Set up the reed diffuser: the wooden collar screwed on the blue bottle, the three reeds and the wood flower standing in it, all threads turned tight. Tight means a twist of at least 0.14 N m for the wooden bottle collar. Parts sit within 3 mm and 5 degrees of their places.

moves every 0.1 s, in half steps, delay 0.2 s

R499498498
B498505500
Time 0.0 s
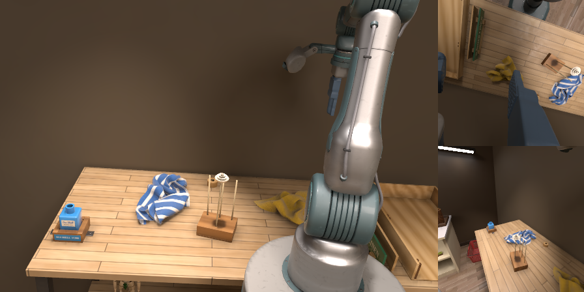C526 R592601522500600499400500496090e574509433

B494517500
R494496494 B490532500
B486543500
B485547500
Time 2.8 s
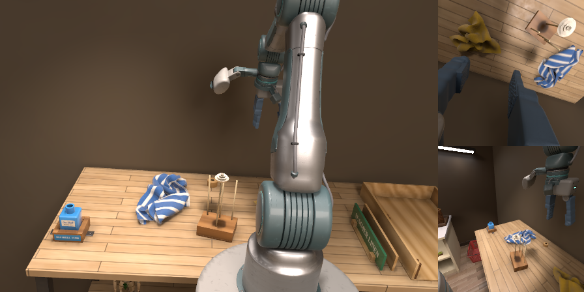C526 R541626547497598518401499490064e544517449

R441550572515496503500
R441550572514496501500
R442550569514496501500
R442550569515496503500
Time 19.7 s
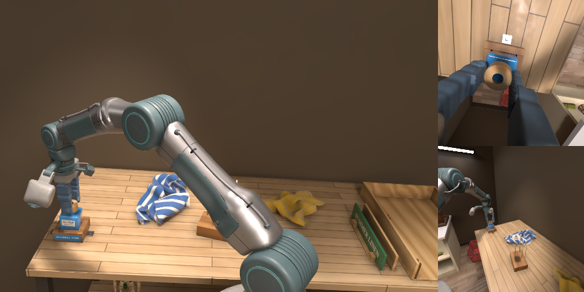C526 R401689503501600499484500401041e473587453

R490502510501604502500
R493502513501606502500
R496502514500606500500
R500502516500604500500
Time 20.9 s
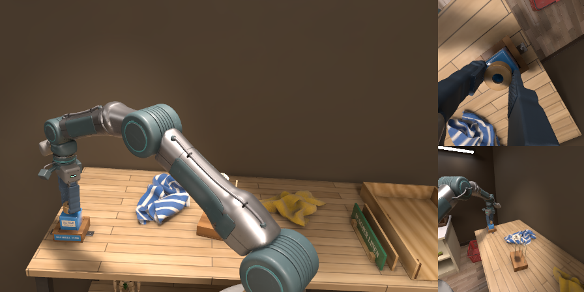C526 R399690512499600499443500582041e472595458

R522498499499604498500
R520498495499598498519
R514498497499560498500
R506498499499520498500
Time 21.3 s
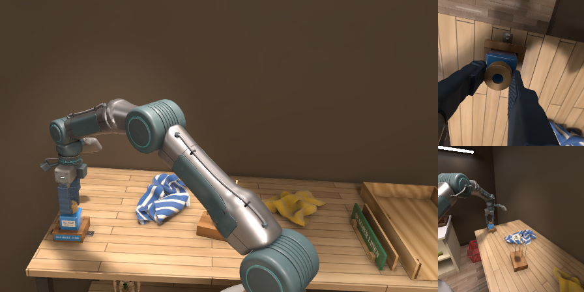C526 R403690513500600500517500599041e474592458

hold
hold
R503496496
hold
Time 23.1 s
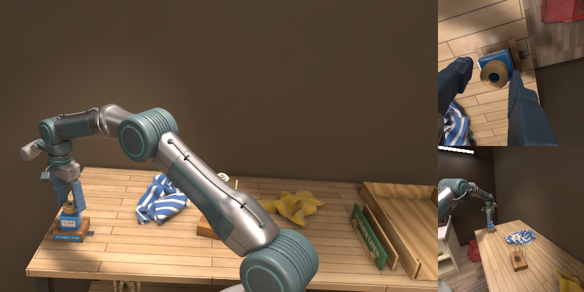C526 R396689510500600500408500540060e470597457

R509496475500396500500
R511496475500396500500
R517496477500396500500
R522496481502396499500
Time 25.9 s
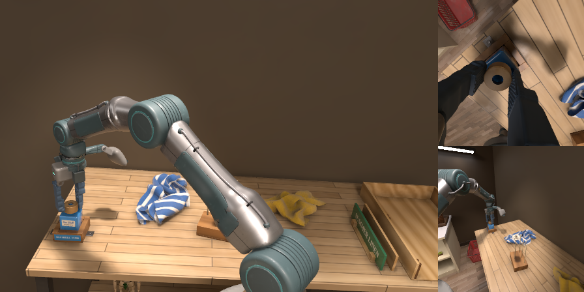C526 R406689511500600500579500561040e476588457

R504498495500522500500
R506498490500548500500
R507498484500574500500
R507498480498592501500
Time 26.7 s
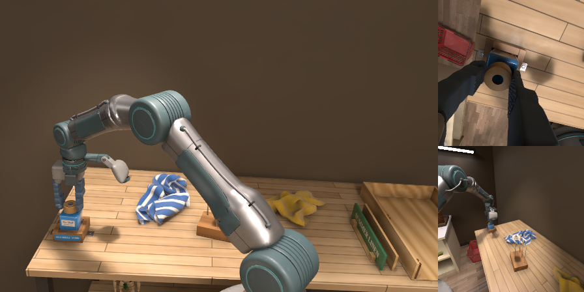C526 R407689508500600500600500494040e477585455

R490498483498604501500
R488500486498604501500
R487500489498604501500
R486500492499604503500
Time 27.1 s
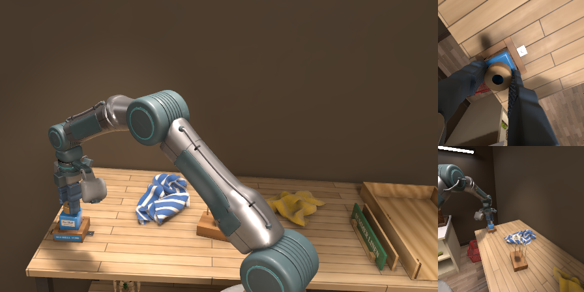C526 R406690504501600501567500425040e476585453

R485500497499604503500
R484500500499604503500
R486500503499604503500
R488500507501604502500
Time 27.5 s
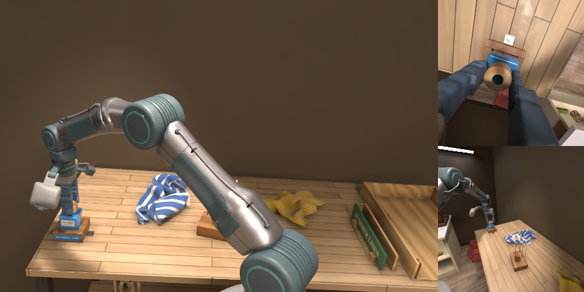C526 R402690503501600500494500400040e473588453

R490500510501604502500
R493500513501604502500
R497500515501604502500
R500500516502602499500
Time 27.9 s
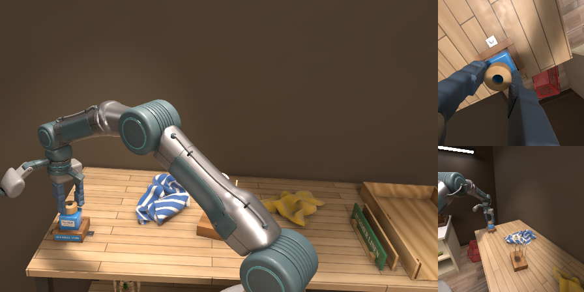C526 R398690504500600499425500433040e471591454

R503500514502586499500
R506498510502570499500
R508498510500558500500
R507498508500550500500
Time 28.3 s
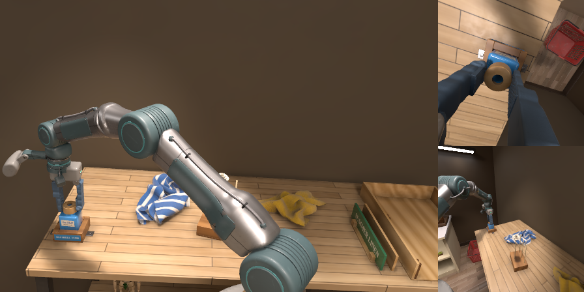C526 R397690508500600499400500500040e471594456

R509498509502548499500
R511498508502542499500
R509496504500526500500
R509496500
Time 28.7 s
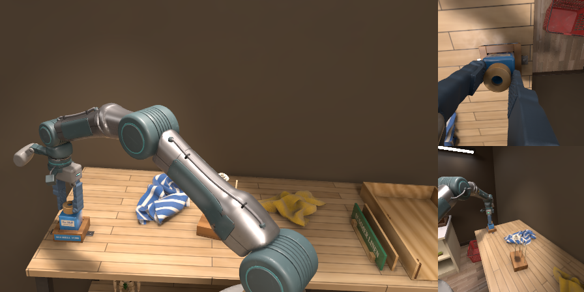C526 R397690509500600500407500536041e471595456

hold
hold
R506496499499502498517
hold
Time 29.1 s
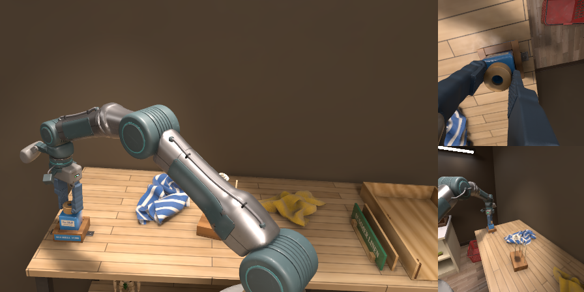C526 R397690510499600500411500546041e471595457

hold
hold
hold
hold
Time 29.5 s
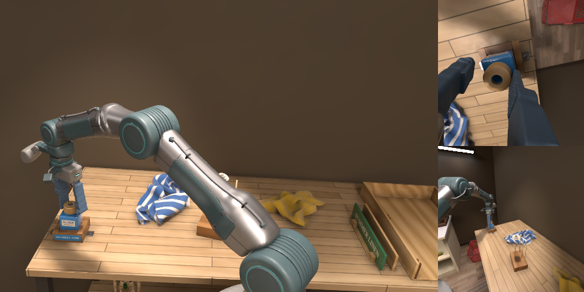C526 R398690510500600500411500546058e471596457

R500466500500492500500
R497432502501482502500
R503408501503474501500
R518406499502468499460
R548420503504468500460
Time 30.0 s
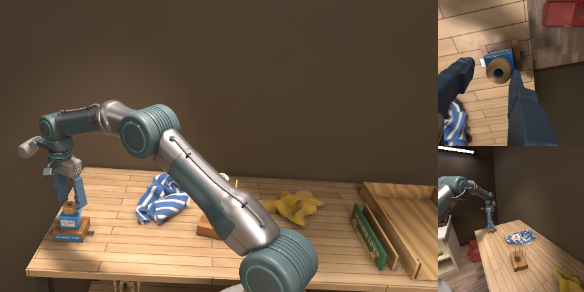C526 R397684511500600500409500541058e472594457

R580438508505474502460
R601452508508480502470
R606464510508484502500
R606470510507486501500
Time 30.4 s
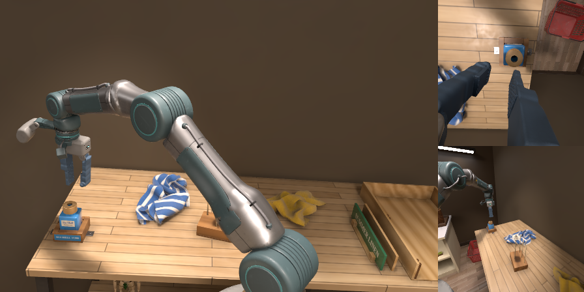C526 R406667512499600503402499519021e480580453

R607470511509486500500
R609470510509486500500
R608468509509488500500
R606468510509488500500
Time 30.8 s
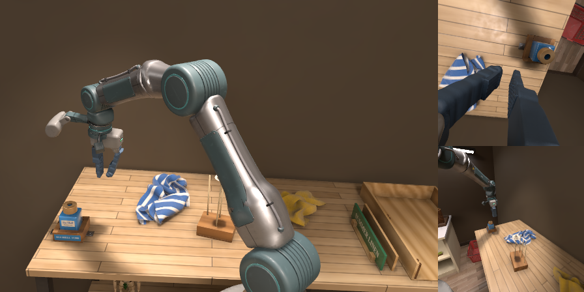C526 R429660514497600509400496507016e497563448

R606470510507486501500
R609470510507486501500
R609470510509486500500
R606468510509486500500
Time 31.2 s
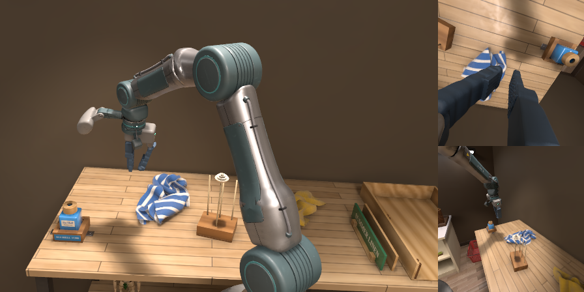C526 R452654516494599515400495497016e512552441

R606468510509488500500
R607470511509488500500
R609470510509486500500
R608470509509486500500
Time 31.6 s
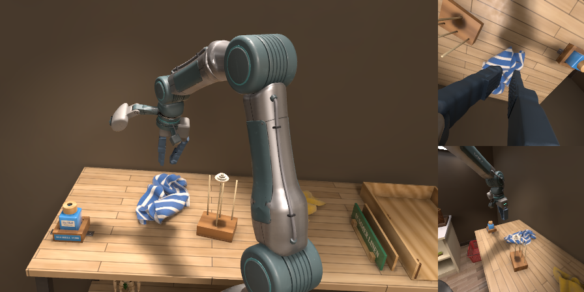C526 R475648519491597520401494486016e526545433

R608468509509486500500
R606470510507486501500
R607474511507488501500
R604496510509486500500
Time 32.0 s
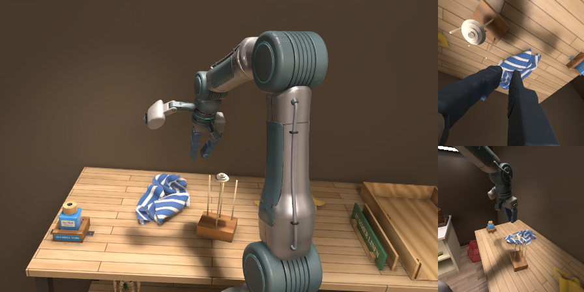C526 R498642521487596526404494474016e537542423

R599522509511484499500
R580552508509486500500
R560572505509488500500
R543568503506490499500
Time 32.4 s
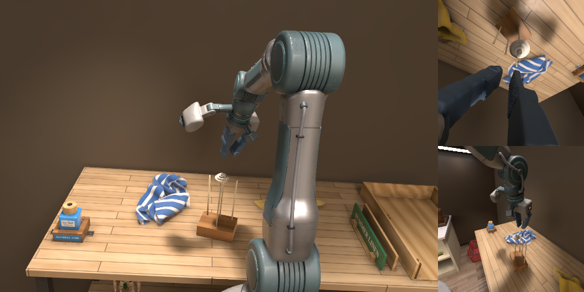C526 R520642523482594530407495463016e543540419

R531548501504494500500
R515524498
R505506497502500499500
hold
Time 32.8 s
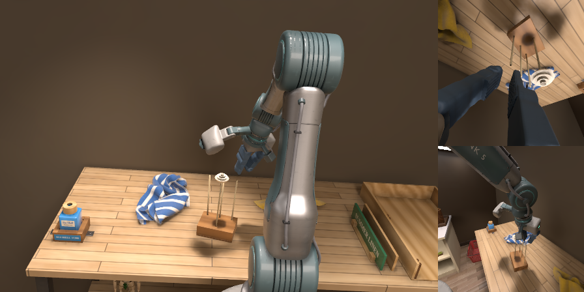C526 R530655524479592533411496455016e544542425

R499498498
R497502499
R491520500501500497500
R487538501
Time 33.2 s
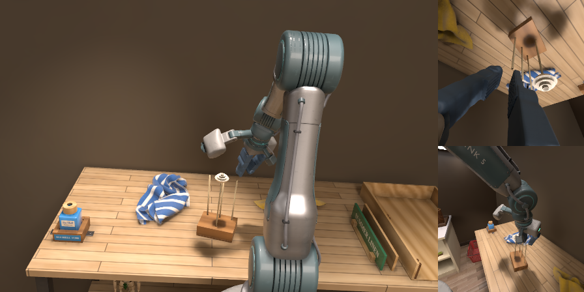C526 R530657524479592534411496455016e545542425

R488544500501500497500
R494540501
R499536498502500499500
R503530498
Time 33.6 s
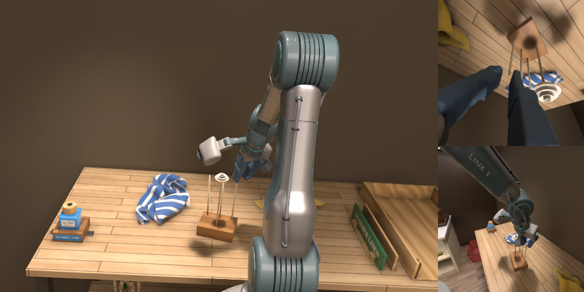C526 R528664525481592534411498455016e544543430

R503516498
hold
hold
R499498498500500500484
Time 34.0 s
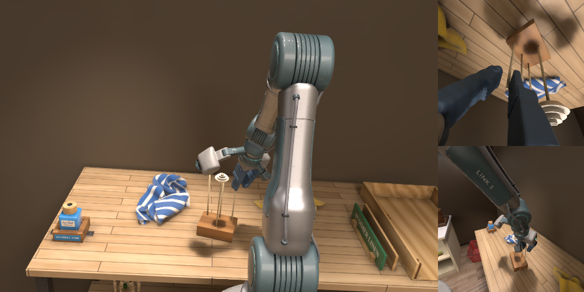C526 R528670525481592534411499455016e543544435

hold
hold
hold
hold
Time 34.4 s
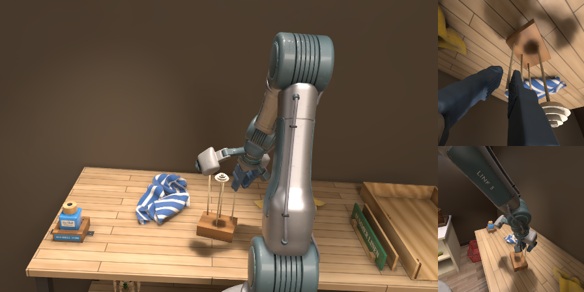C526 R528671525481592534411499455008e543544435

hold
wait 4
R499498498
hold
R499498498
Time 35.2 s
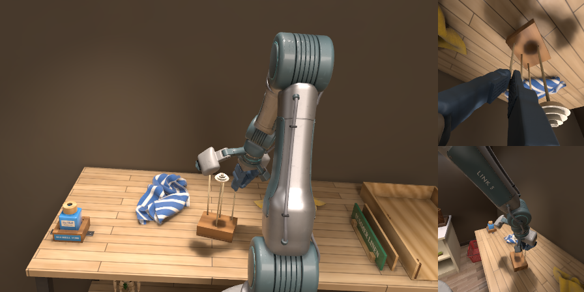C526 R528670525481592534411498455003e543544435

hold
hold
R501464497
R500426496
R500400496
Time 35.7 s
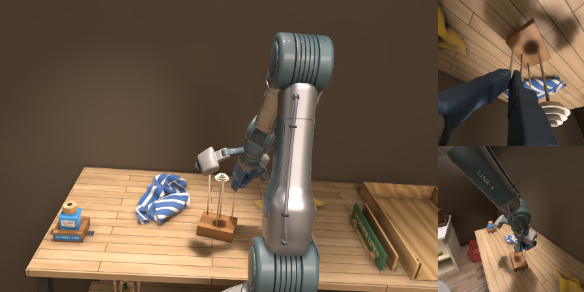C526 R528670525481592534411498455003e543544435

R494394501
R475402525500494500500
R456422548500490500500
R435454564500486500500
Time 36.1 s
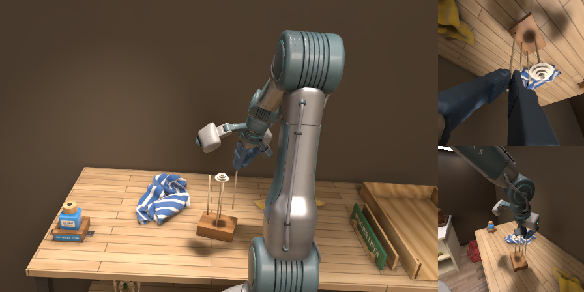C526 R527649526481592535411499455003e544541423

R420478565500484500500
R405490535501482502500
R393494498501482502500
R390494472501482502500
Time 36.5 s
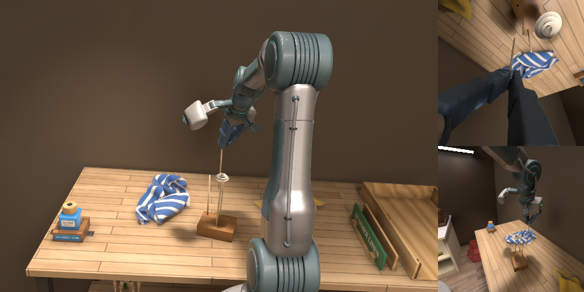C526 R513640539479593531416499446003e541543431

R390498463501482502500
R392500462499482503500
R392500462499482503500
R392498462499482503500
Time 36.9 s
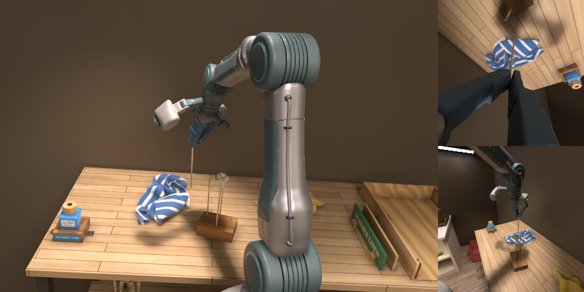C526 R489640534475592529424500435003e535544433

R392498462499482503500
R392498462498482501500
R392498462500482500500
R392498462501482502500
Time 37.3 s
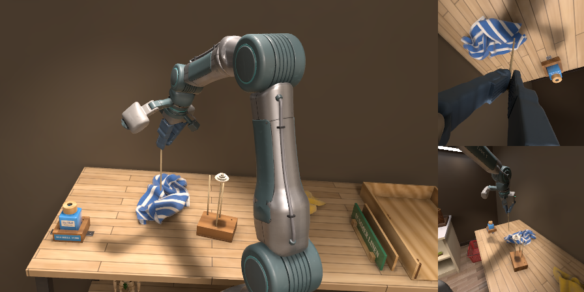C526 R465640527471592525433499426003e529545434

R394498463499482503500
R396498462499482503500
R394498463499482503500
R394498463499484503500
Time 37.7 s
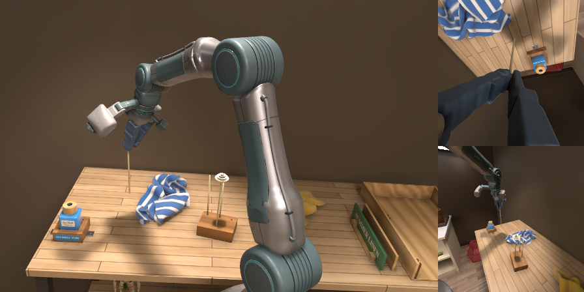C526 R441640520469593521443499418003e519548436

R394498463499484503500
R397496463501484502500
R404496464501484502500
R424496471499486503500
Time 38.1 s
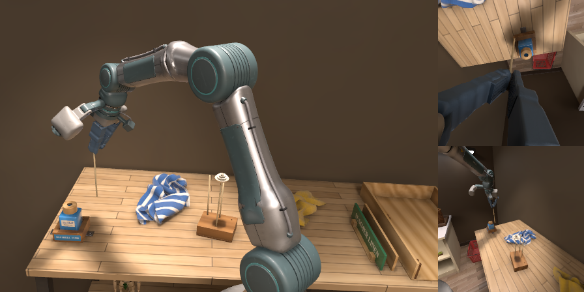C526 R418640512466593516453499412003e508553439

R447498479498490501500
R474496490
hold
R503496496
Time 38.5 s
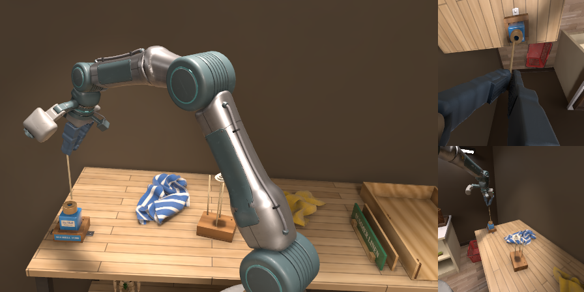C526 R402640507465593513461498408003e498558441

R503496498501500502500
hold
hold
R503498496
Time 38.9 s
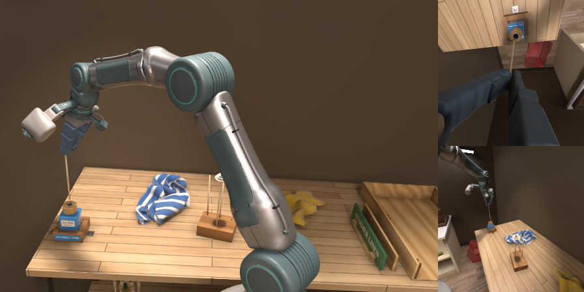C526 R402640507464592513461498408003e498559441

hold
R502502499497500499500
R499512503495500498500
R497522504
R499524503
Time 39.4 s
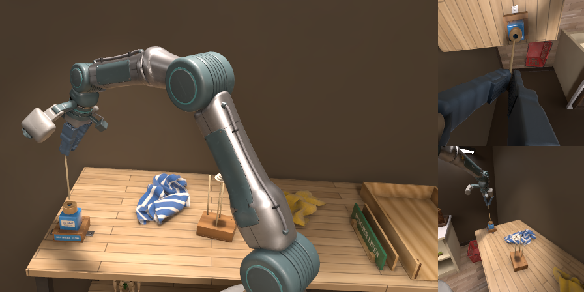C526 R402641507464593512461498408003e497559441

R502528499500500500500
R503540498
R502556499497500499500
R501568502
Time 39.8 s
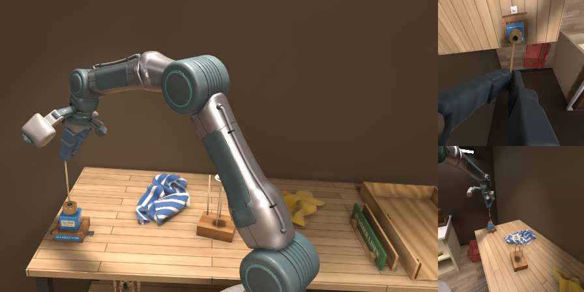C526 R401646508465593511461496408003e495561443

R501568502497500499500
R503556498
R504540495
R504528495
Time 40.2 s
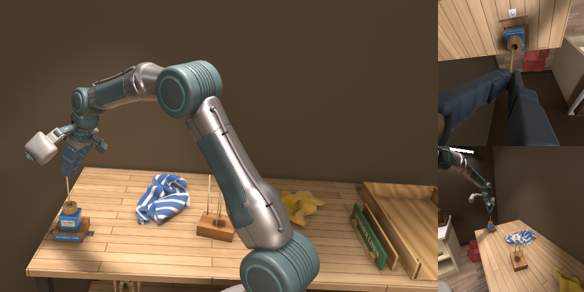C526 R401661509466594509461494408003e492566447

R503518496
hold
R503500498500500500510
hold
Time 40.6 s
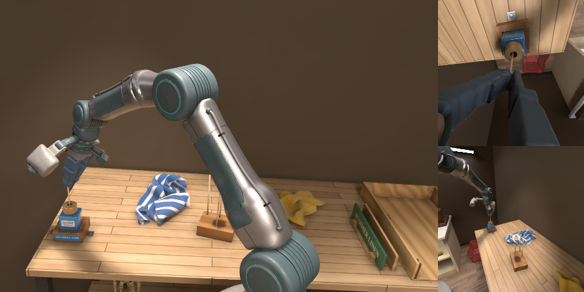C526 R401668508466594508461494408003e490567448

hold
hold
hold
hold
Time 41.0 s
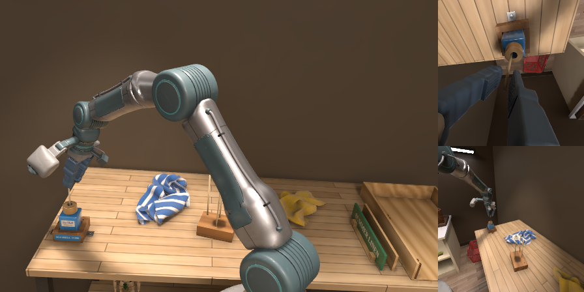C526 R401669508466594508461494408016e490568448

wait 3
R503496498
hold
hold
R503496496
hold
R505490497
R510464494
R520434491
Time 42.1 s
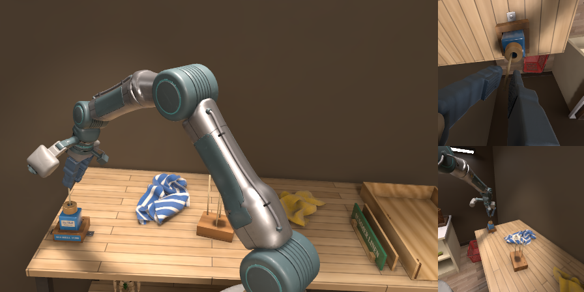C526 R401668508466594508461494408016e490567448

R544420494500498500500
R567424501502496499500
R589446512503492501500
R602468519501488502500
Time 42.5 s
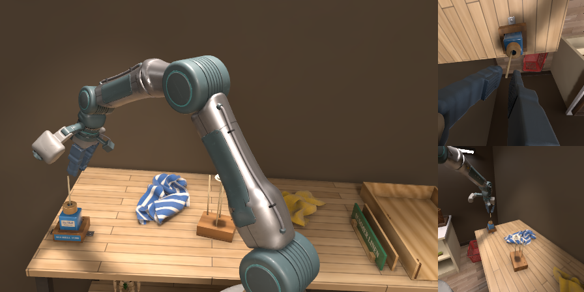C526 R408655508466594508462494408016e496562445

R607480523500488500500
R607480523502488499500
R608480522502488499500
R610480521502490499500
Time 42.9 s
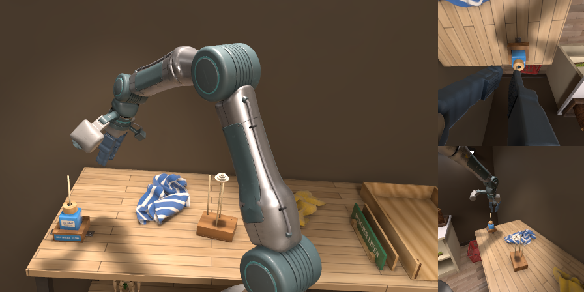C526 R430649512464593507470495405016e510553442

R610480521502490499500
R609480524502488499500
R609480524502488499500
R609480524503490501500
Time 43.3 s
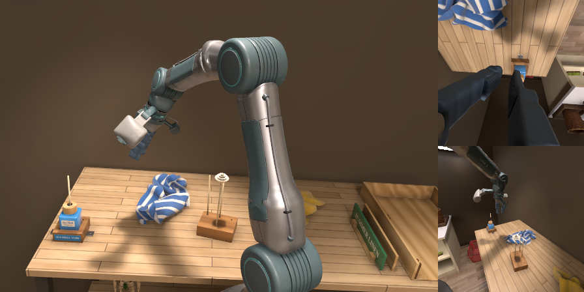C526 R453644516463593505479496402016e522548439

R608482522503488501500
R608480522502488499500
R609482524502490499500
R609484524502490499500
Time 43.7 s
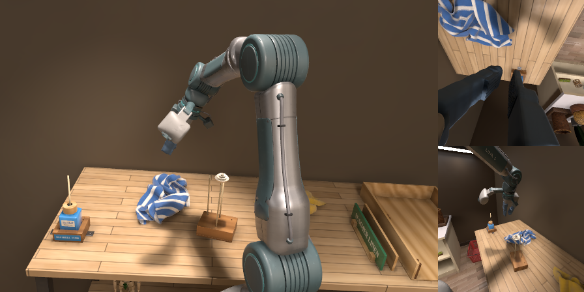C526 R476641521461592503488498401016e531546437

R606504521502488499500
R599528521503488498500
R580558517502490499500
R561576512502492499500
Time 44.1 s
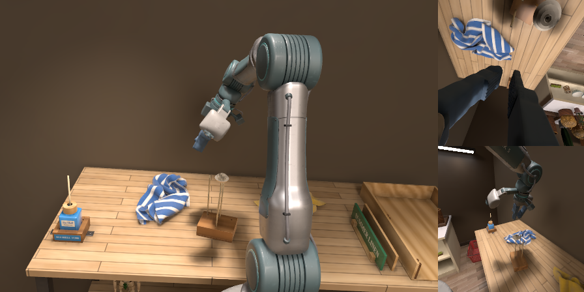C526 R499640526460592501496499400016e538546438

R542570509501494497500
R528550505501496497500
R516524500
R505506497
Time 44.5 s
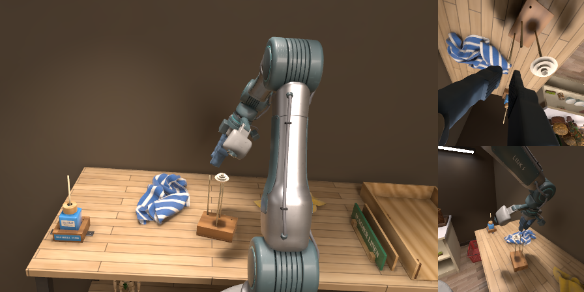C526 R510654529460592499502500400016e542549446

hold
hold
hold
hold
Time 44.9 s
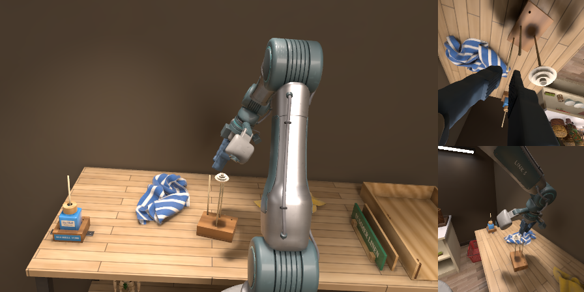C526 R512657529460592499503500400016e542549448

hold
R499498498
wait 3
R489518497
R478538498498498501500
R479544500
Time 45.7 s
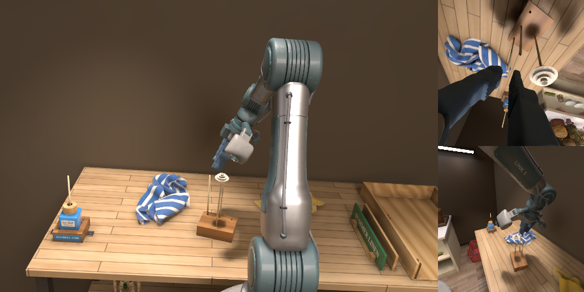C526 R511657529460592499503500400016e542549448

R489540501
R496536497
R499530498
R500518500
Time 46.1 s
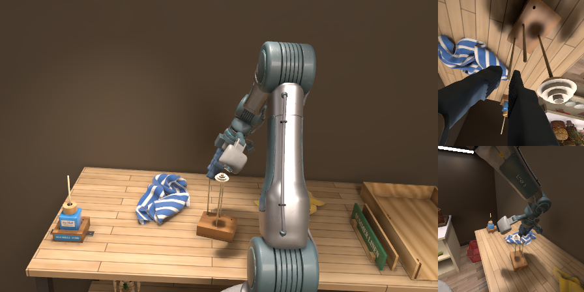C526 R508667530460592498504499400016e540552453

hold
hold
R503496496500500500484
hold
